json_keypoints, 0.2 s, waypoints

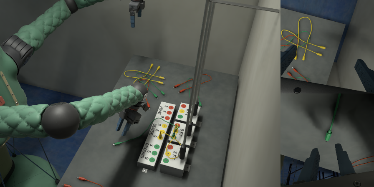R 660 117 73, -25 -43 -87, 87 -49 0, 30. L 539 720 303, 0 0 -100, 0 100 0, 110. Base. Camera 1032 -835 1249, -21 71 -68, 95 30 1
{"right": {"points": [689.6, 168.8, 176.7, 638.1, 129.0, 72.7, 682.2, 104.5, 72.6]}, "left": {"points": [538.9, 719.6, 422.6, 538.7, 784.5, 302.6, 538.8, 654.5, 302.6]}, "base": [0.0, 0.0, 0.000]}

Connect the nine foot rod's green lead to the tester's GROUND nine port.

{"right": {"points": [693.9, 164.5, 168.8, 638.6, 126.9, 66.0, 681.0, 99.5, 65.6]}, "left": {"points": [539.0, 719.5, 422.3, 539.0, 784.6, 302.4, 539.1, 654.6, 302.2]}, "base": [-0.1, -0.3, 0.001]}
